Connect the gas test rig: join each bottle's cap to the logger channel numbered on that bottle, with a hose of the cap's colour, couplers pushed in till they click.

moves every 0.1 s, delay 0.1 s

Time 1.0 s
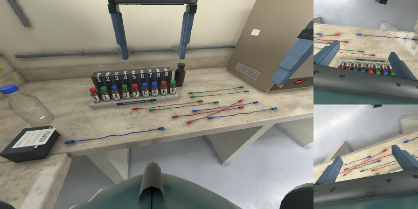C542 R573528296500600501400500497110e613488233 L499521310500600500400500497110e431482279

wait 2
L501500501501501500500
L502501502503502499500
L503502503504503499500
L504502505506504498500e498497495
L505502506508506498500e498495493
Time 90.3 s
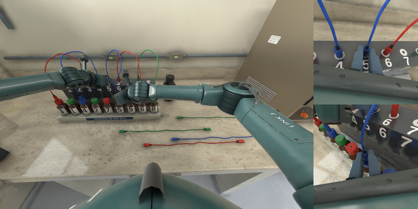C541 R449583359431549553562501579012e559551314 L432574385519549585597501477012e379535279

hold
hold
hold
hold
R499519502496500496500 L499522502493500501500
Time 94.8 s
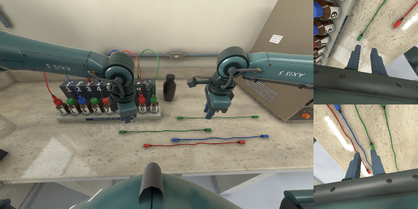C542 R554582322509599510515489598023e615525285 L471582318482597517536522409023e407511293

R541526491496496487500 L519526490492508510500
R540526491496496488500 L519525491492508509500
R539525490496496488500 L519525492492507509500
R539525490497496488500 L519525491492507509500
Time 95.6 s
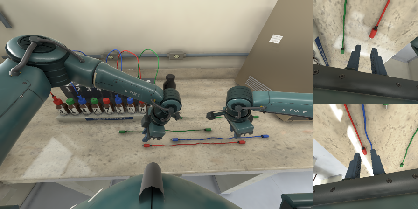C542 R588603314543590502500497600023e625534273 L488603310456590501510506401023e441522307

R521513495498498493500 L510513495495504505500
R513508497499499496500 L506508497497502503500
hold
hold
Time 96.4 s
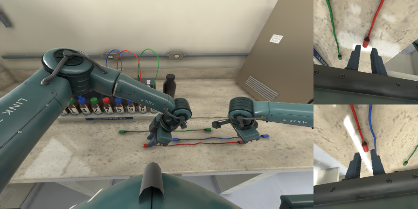C542 R597609312550587502497500600023e627537270 L491609308450587498505500400023e451528308

R506514500 L494514500500501500500
R504513500 L496513500
R501511501 L499510500
R500508501 L500508501
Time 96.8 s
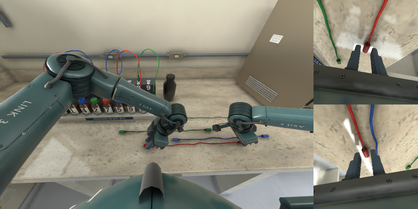C542 R599615312550587501497500600023e627539270 L489614308450587499503501400023e450531308

R500506500 L500506500
L500503500
hold
hold
R500501500500500500477 L500500500500500499477
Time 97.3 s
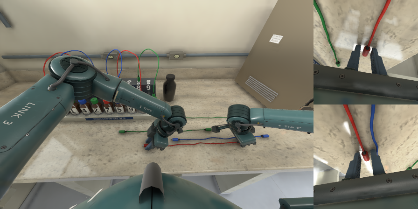C542 R599616312550587502497500600023e627540270 L489616308450586499503501400023e450532309

hold
L500500500500500500500
hold
hold
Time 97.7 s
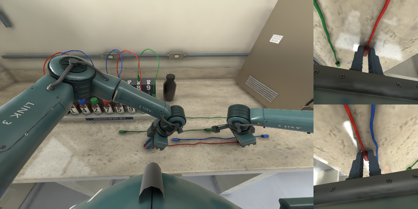C542 R599616312550587502497500600012e627540270 L489616308450587499503501400012e450532309

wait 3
R500500500 L501499500
R500497500 L501497500
R498490500 L501490501e499490499
R495481500501501501500 L500482501501499499500
R486475502503503504500 L496475503503497495500
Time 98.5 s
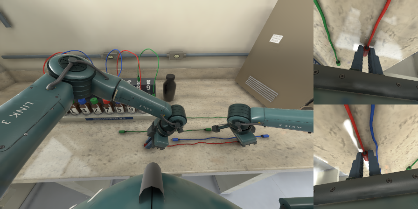C542 R598615312550587502497500600012e627539270 L489614308450587499503500400012e450531308

R475471505506506509500 L490471505506494491500
R463469509509509514500 L484469509510490487500
R453469511512512518500 L479469512513487483500
R447469513513514520500e494487509 L475469514514486481500
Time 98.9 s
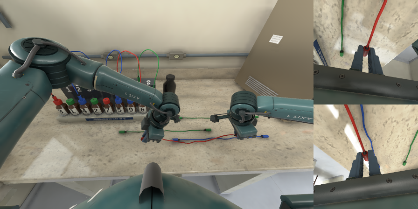C542 R588603314539592505506492599012e627536270 L485603311461592503512509401012e438522307

R446469514514514521500e492487510 L474469514514486480500
R445469514514514522500e492489510 L474469515515486480500
R445471514514514522500e491491512 L474471515515486480500
R443474515513513520500e487489518 L473476516514486481500
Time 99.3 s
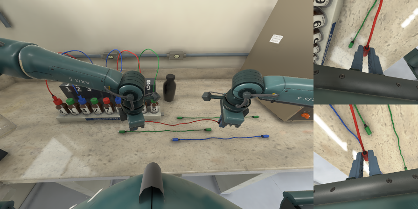C542 R566590320513597519531478592012e624531274 L475589317487597519537522410012e411514297

R440478516512513519500 L471481517513487482500
R437482517512513519500 L469485518513487483500
R437485517512512519500 L468488518512488483500
R437485517513512518500e468494532 L468489518512488483500
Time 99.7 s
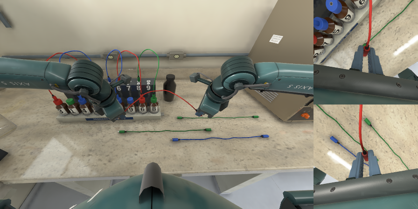C542 R540580327491593536555474580012e616527284 L462581324508592538560526424012e388518280

R436485518513512518500e464492532 L467489518513488483500
R436485518512512518500 L467489518513488483500
R438484517512512518500 L467489518512488484500
R438484517512512519500 L467489518512488484500
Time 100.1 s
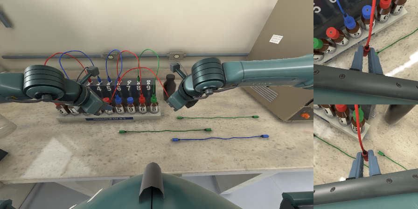C542 R513573334476581554574479564012e600524298 L448576331521580556578521441012e373528262

R438484517512512519500 L467488518513488483500
R442485520512511517500e447506521 L469489518512489484500
R449487523510510514500e451505515 L474492517510490486500
R459491529507508511500e461506510 L483497516507492490500
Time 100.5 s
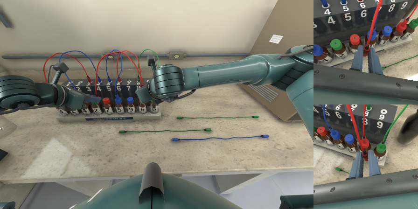C542 R487567342468563571587490548012e579526309 L435571339527562573590509458012e367537245

R471496536505505507500 L493502516504495494500
R479500541503503504500 L500505516503498497500
R483502544502502502500 L504507515502499498500
R484502544502501501500 L505507515501499498500
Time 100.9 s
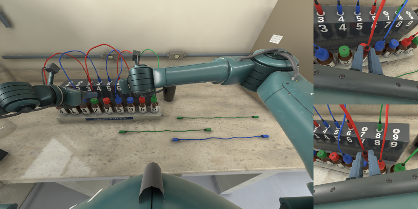C542 R472564355468554578592498540012e565529312 L430571346528553580594502466012e366539245

R485502544502501501500e479507502 L506507515501499498500
R486502544501501501500e477505501 L505507515501499499500
R487502542501501501500e477506500 L504507514501499499500e504496515
R489502535501501501500e480506499 L504505511501499499500
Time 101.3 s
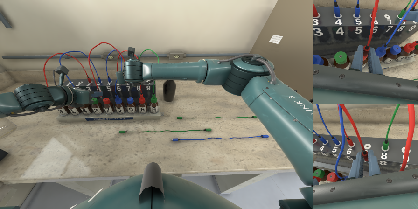C542 R465565373467551579592499538012e555533313 L432575352528551581595501467012e368538251

R493501525501501501500 L503503508501499499500
R497501516 L502503504
hold
hold
